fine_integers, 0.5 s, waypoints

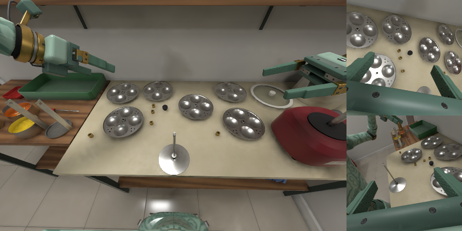R 458 -264 298, 10 94 -33, 98 -14 -11, 110. L 531 239 286, 58 -44 -68, -34 -90 28, 110. Base. Camera 197 1 468, 64 1 -77, 1 -100 0
45814,-26421,29815,-16054,-12784,-10196,11000,53098,23936,28614,25491,-3168,9649,11000,0,0,0

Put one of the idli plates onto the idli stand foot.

45790,-26465,29820,-16042,-12782,-10208,11000,63292,16371,27551,29711,968,10339,11000,1,6,0
